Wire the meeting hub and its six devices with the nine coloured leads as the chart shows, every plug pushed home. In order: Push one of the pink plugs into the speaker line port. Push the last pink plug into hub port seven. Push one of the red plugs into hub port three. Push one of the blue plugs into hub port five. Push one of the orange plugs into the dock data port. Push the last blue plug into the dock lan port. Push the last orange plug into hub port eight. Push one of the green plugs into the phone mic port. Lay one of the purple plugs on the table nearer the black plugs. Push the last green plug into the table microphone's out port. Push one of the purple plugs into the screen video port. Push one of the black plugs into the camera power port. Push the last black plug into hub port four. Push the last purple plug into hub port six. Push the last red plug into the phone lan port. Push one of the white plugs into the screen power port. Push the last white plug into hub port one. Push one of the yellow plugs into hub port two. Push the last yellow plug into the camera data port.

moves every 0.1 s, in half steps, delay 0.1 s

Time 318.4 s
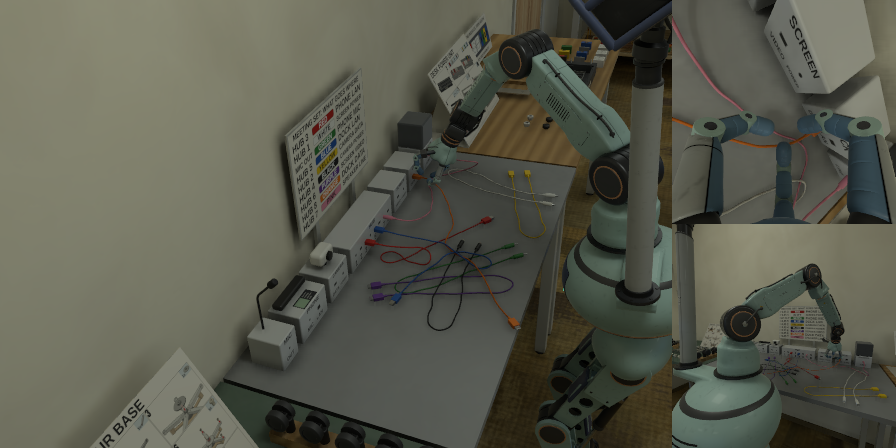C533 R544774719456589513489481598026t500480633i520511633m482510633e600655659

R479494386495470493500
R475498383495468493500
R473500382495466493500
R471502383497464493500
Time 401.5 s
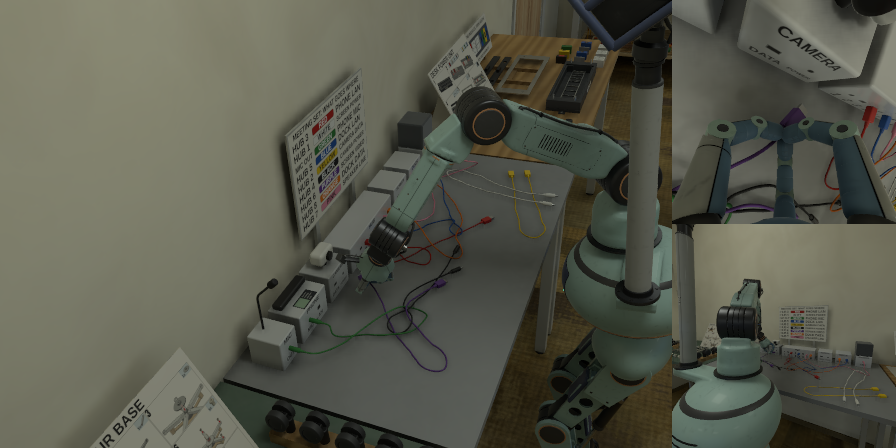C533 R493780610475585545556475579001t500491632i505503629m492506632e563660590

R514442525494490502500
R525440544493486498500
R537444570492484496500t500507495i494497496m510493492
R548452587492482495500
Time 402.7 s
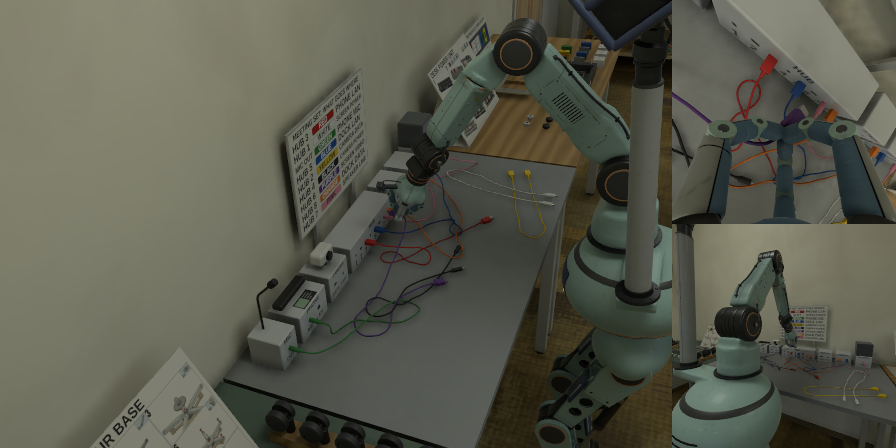C533 R521763662466590528532483593001t500491633i505503630m492506633e588637622

R549516601506488504500
R546520600506488504500
R543528603506488504500
R538534601508486505500
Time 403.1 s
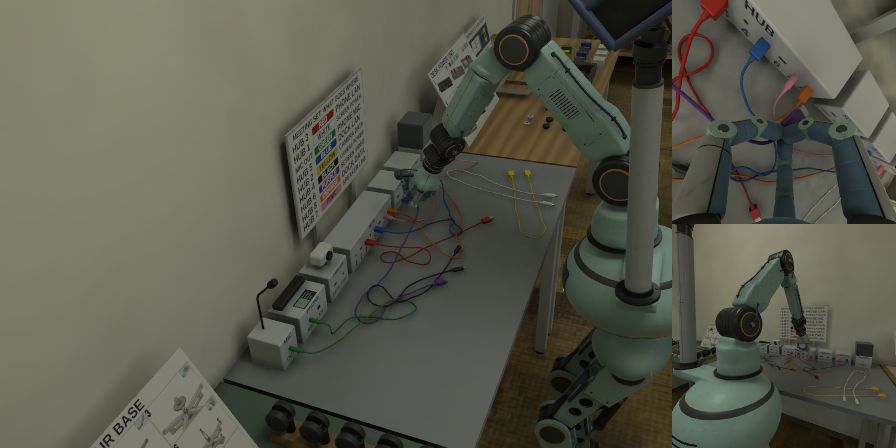C533 R531768683461588528523480595001t500491633i505503630m492506633e591640635

R531540593508486505500
R522540581508488505500t500508494i493496495m511492491
R512542566508488505500t500509494i492495494m513492490
R499538549508488505500t500510493i491494493m514491489
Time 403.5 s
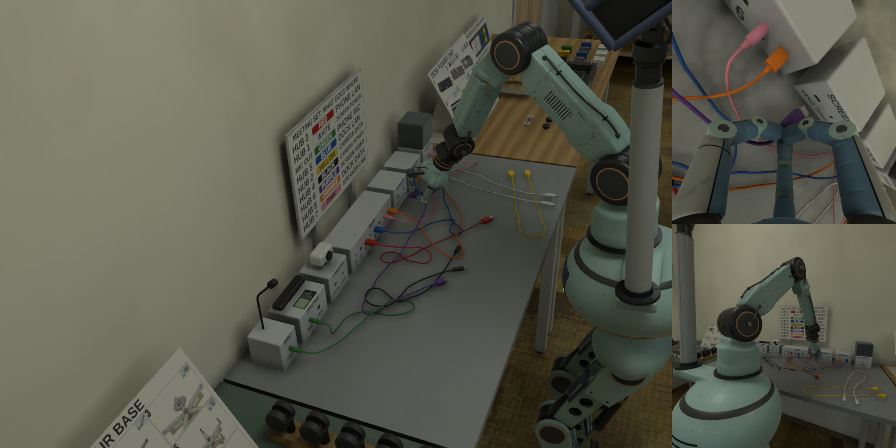C533 R536777701455584529514475596001t500491633i505503630m492506633e592650648

R489532534506492504500
R482524522503496503500t500509493i492495494m512492490
R486512509t500508495i494497496m510493492
R493506505501498502500
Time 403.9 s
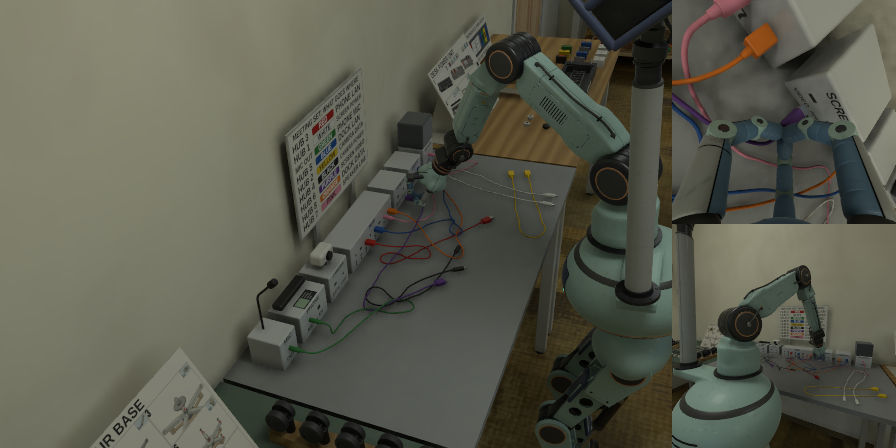C533 R533782706452583529511473596001t500491633i505503630m492506633e591656652

hold
hold
hold
hold
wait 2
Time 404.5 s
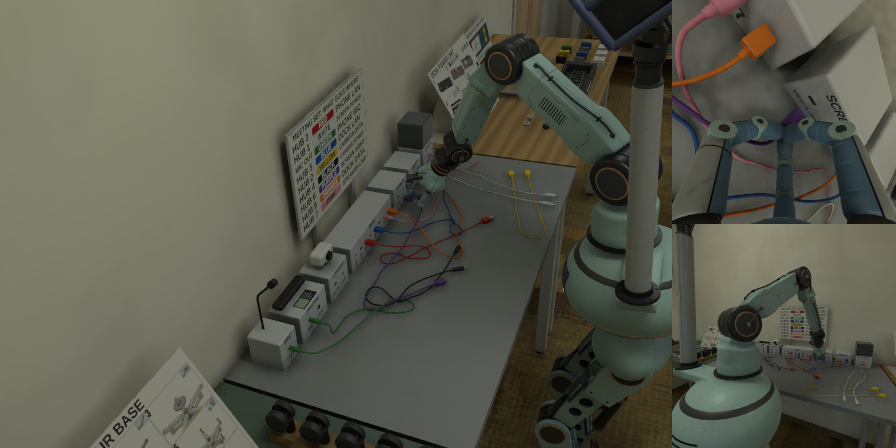C533 R533782706451582529511473596001t500491633i505503630m492506633e591657653

R495500504501496502500
R491500505500490506500
R492500507498488507500
R494500507498490507500
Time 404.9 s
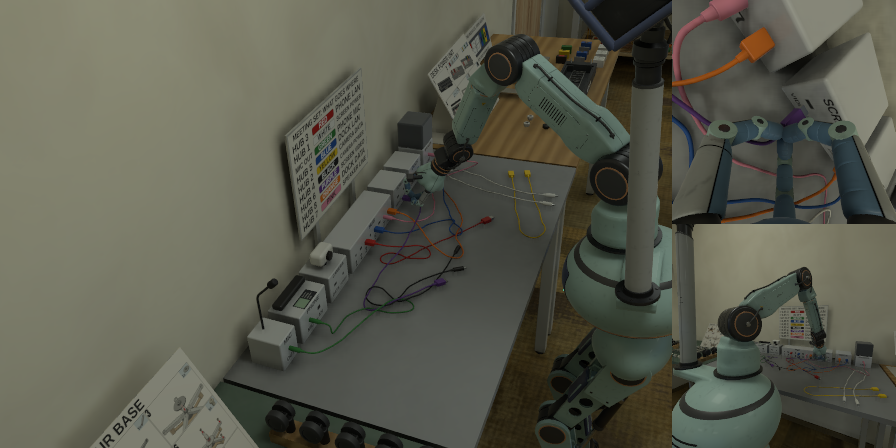C533 R531782707447581526506473596001t500491633i505503630m492506633e591658654

R493500505500492504500
R493500503
R493500505
R491500505
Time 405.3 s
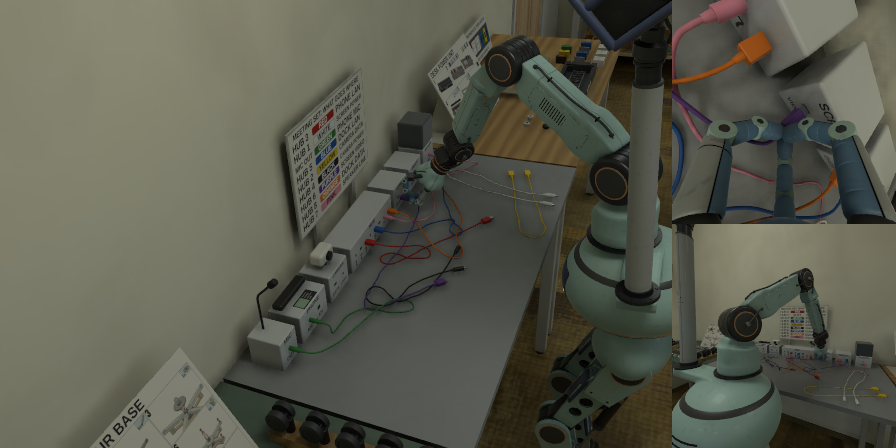C533 R530782708445580524503474596001t500491633i505503630m492506633e592659656

hold
R494498502t500509493i492495494m512492490
Rt500510493i491495493m513491489
Rt500511492i490494492m514491488
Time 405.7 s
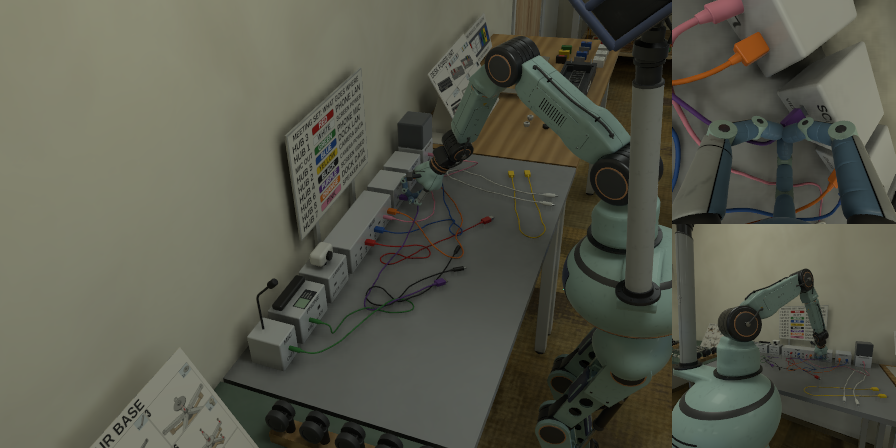C533 R530782709445580524503474596000t500491633i505503630m492506633e591659656

R494500502
R493500503
R489500504
R487500505
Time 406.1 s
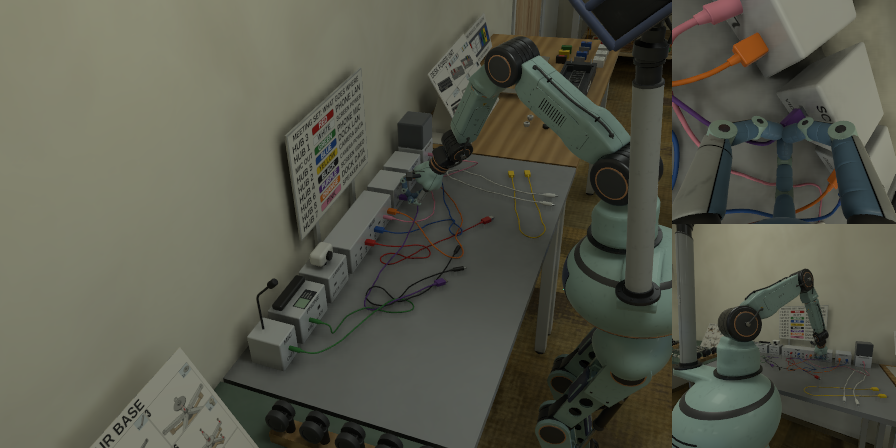C533 R529782709445580524503474596000t500491633i505503630m492505633e591660656

R485500506
R483500506
R483500506
R484500508
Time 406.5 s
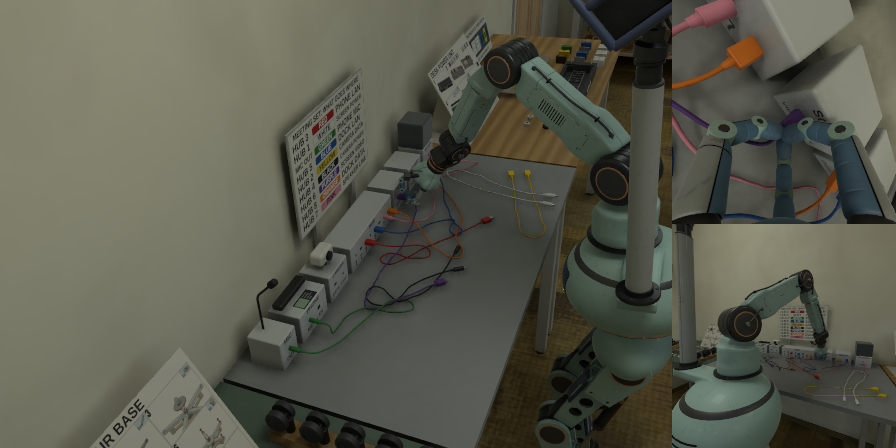C533 R528782709445580524503474596000t500490633i504502630m491505633e591660656

R482500509
R498502501500500500500
R497502499
hold
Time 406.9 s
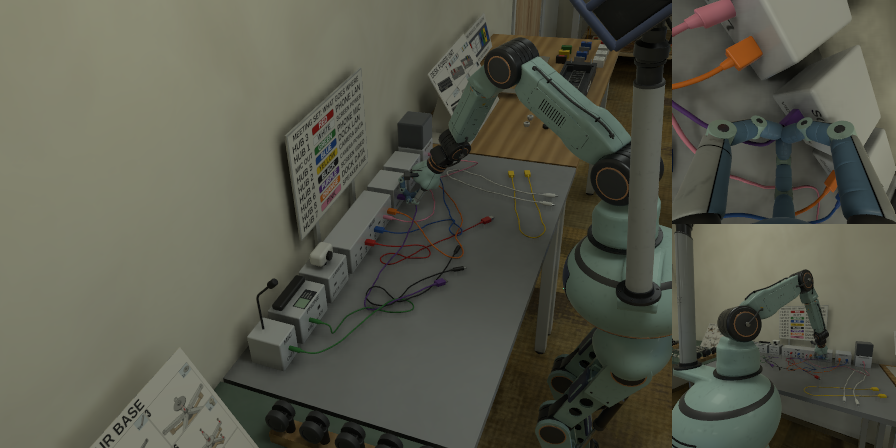C533 R528782709445580524503474596000t500490633i504502630m491505633e591660656

hold
hold
hold
R497500499501500502500
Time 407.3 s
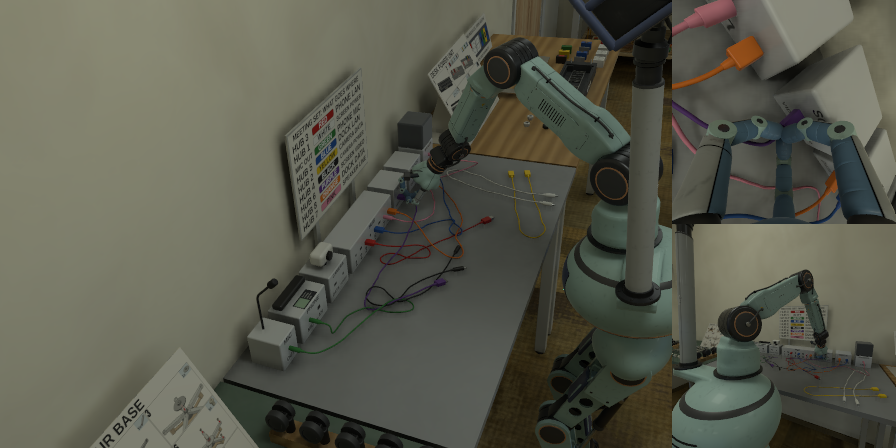C533 R528782709445580524503474596000t500490633i504502630m491505633e591660656

R499500498
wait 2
Rt500510493i492495494m513492490
R500500500t500506495i496498497m509495493
Rt500499498i504502500m501499497
Rt500494499i509505502m495502499
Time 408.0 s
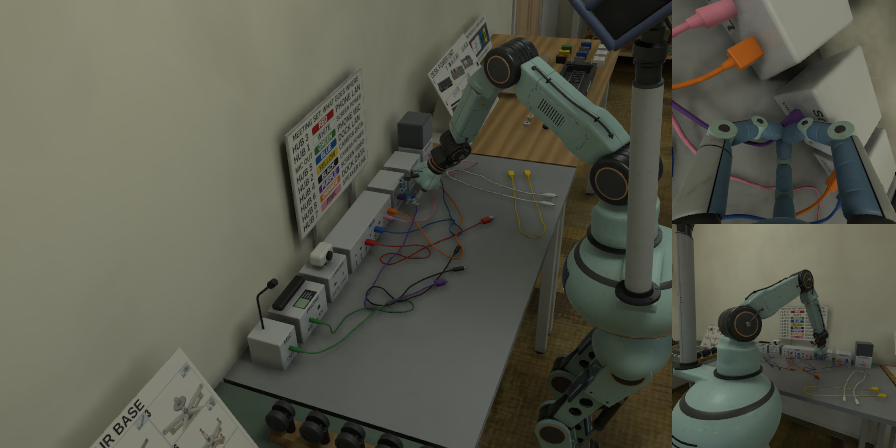C533 R528782709444580524503474596001t500491633i505503630m492505634e591660656

Rt500493499m494503499
Rt500494500m494503500
Rt500498500m497502500
hold
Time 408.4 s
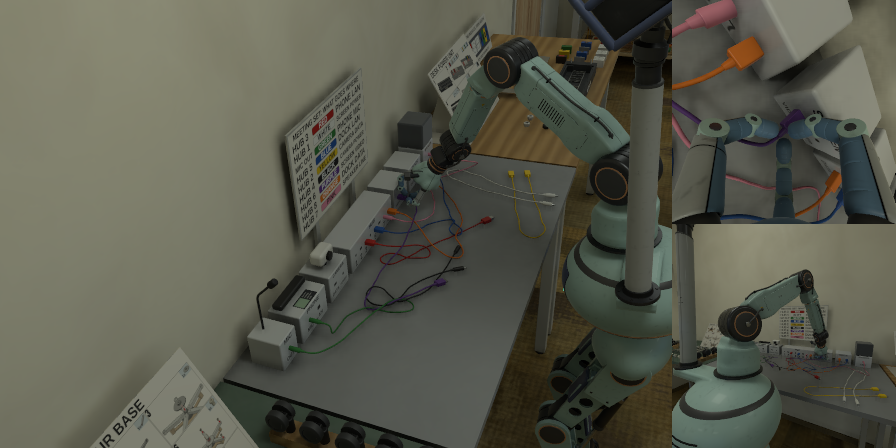C533 R528782709444580524503474596016t500484632i513507632m486508632e591660656

R502498499t500496501i505503501m496502501
R505492496
R512486493499502498500
R520478484m499501500
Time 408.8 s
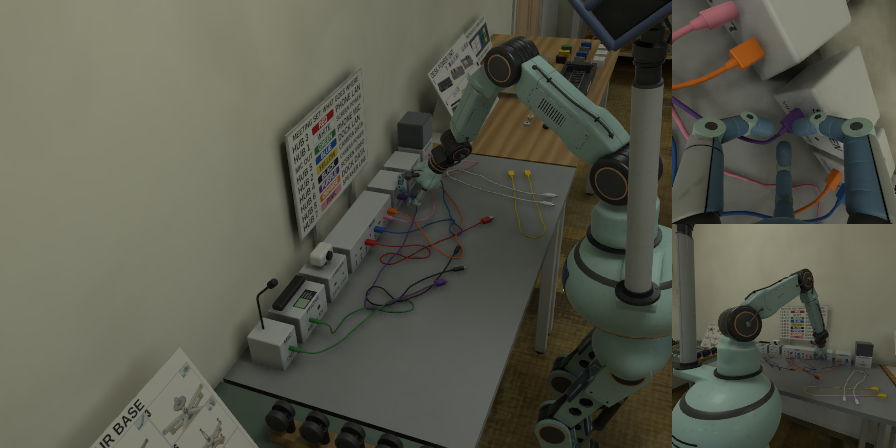C533 R529781708445580524504474596024t500480633i517510633m482510633e592658655

R526472473499498498500
R528474462502484495500
R527482452505470490500
R523488447508458488500
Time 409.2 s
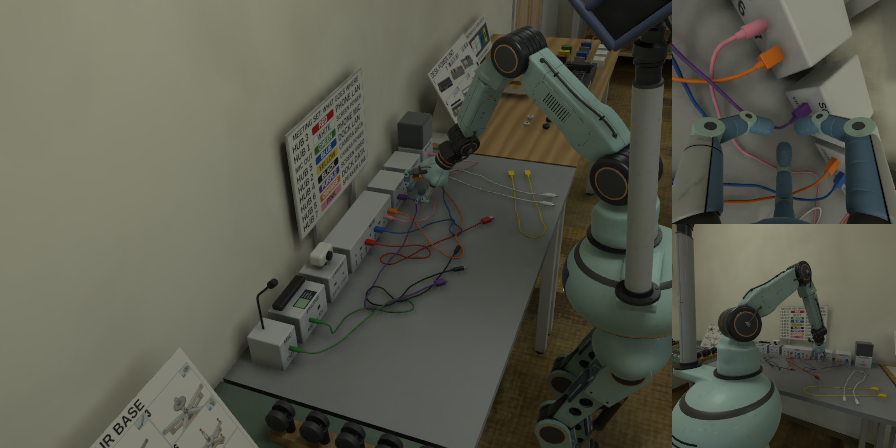C533 R535776701446582520492472596025t500480633i518510633m482510633e595651651

R519490444511450489500
R518494444511444489500
R516498445511444489500
R511498445512442491500
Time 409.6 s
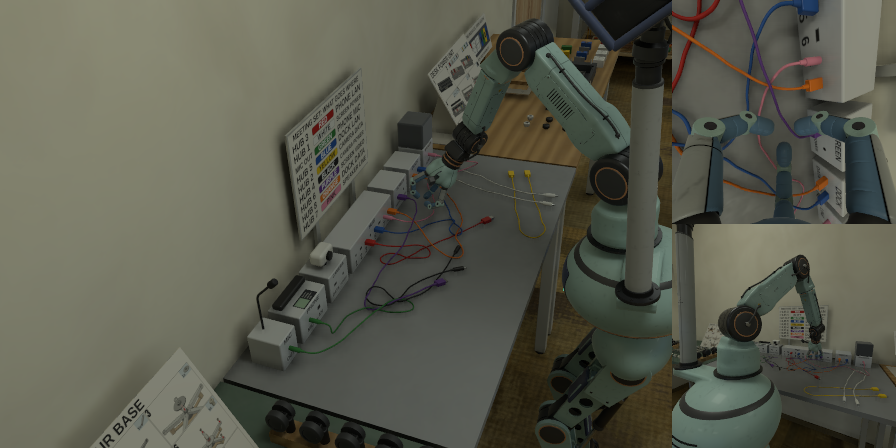C533 R539774688447585506454465582025t500480633i518510633m482510633e597646648

R509498445512442491500
R508500448512440493500
R509500450511442494500
R509502450509442495500
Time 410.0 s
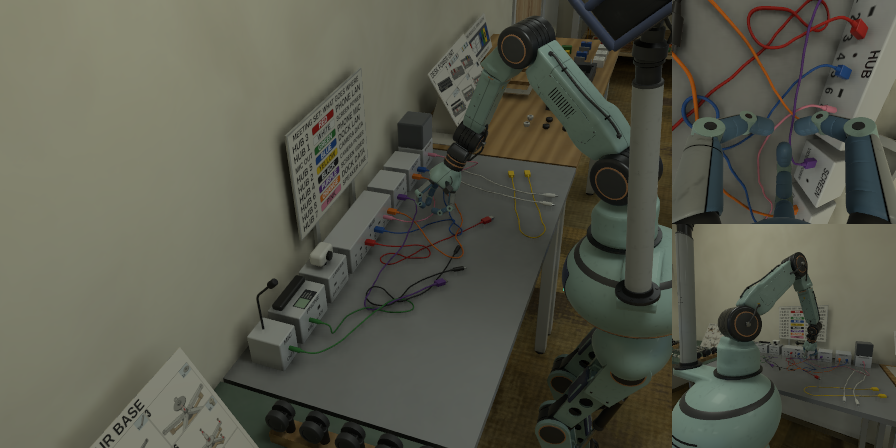C533 R541774676452587492423462551025t500480633i518510633m482510633e597644646

R507502450511442494500
R506502453509442495500
R506502453509440495500
R505504456509442495500
